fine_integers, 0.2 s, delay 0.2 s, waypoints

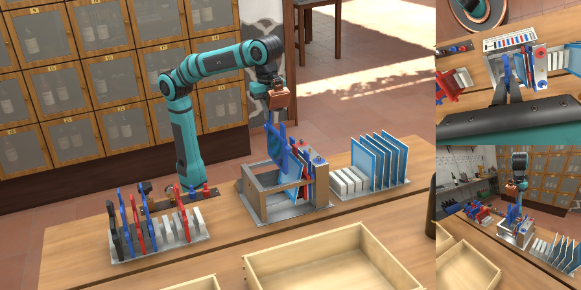R 436 301 1216, -1 -1 -100, -21 98 -1, 8. Base. Camera 1771 102 1829, -89 1 -46, 7 99 -12
43599,30062,121592,3245,-31176,186,751,0,0,0

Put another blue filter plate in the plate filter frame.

43393,31236,121061,3136,-31251,59,7,18,73,0
